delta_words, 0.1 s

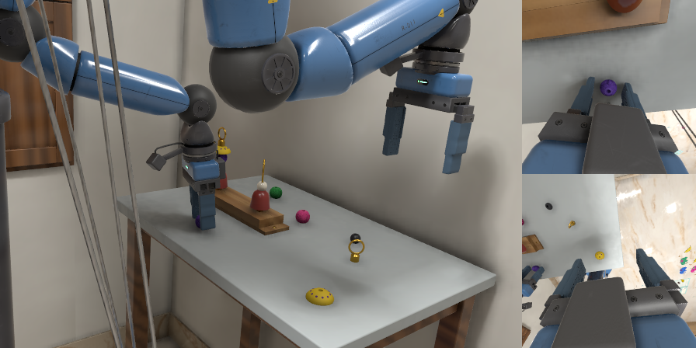R 250 176 761, 0 100 0, 63 0 -77, 94. L -80 388 985, 11 99 5, 37 0 -93, 51. Base. Camera 411, 2 28 96, 100 -9 0

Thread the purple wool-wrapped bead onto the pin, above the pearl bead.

R right 0 L down 2 B500500500
